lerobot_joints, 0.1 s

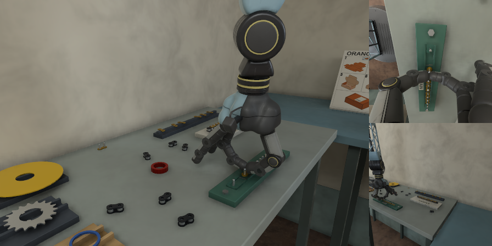R joints -16 37 -7 139 -27 2 34, 480 46 890, 6 -8 -99, 100 6 6, 0, tips 0 -14 158, 30 109 169, 0 7 160, -30 109 168. Torso joints 606. Camera 221 524 1159, 65 -70 -30, -74 -68 0
{"j1.pos": -16.5, "j2.pos": 36.7, "j3.pos": -7.4, "j4.pos": 139.3, "j5.pos": -26.8, "j6.pos": 1.9, "j7.pos": 33.9, "grip.pos": 0, "thumb_x.pos": 0.0, "thumb_y.pos": -13.6, "thumb_z.pos": 158.2, "index_x.pos": 30.3, "index_y.pos": 108.9, "index_z.pos": 168.9, "middle_x.pos": 0.0, "middle_y.pos": 6.8, "middle_z.pos": 160.3, "ring_x.pos": -30.3, "ring_y.pos": 109.0, "ring_z.pos": 168.4, "t1.pos": 605.8}

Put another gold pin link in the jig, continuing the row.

{"j1.pos": -17.0, "j2.pos": 37.6, "j3.pos": -7.9, "j4.pos": 139.2, "j5.pos": -26.7, "j6.pos": 1.0, "j7.pos": 34.0, "grip.pos": 0, "thumb_x.pos": 0.0, "thumb_y.pos": -11.5, "thumb_z.pos": 157.1, "index_x.pos": 30.3, "index_y.pos": 109.2, "index_z.pos": 168.8, "middle_x.pos": 0.0, "middle_y.pos": 3.8, "middle_z.pos": 159.0, "ring_x.pos": -30.3, "ring_y.pos": 110.5, "ring_z.pos": 167.7, "t1.pos": 605.8}
